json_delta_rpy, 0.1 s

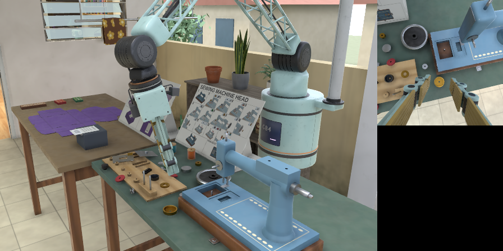R 855 254 171, -23 8 -97, 34 94 -1, 55. Base. Camera 1348 1070 610, -54 -78 -32, -82 57 -1

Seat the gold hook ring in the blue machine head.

{"arm": {"position": {"x": -0.1, "y": 0.0, "z": -22.0}}}
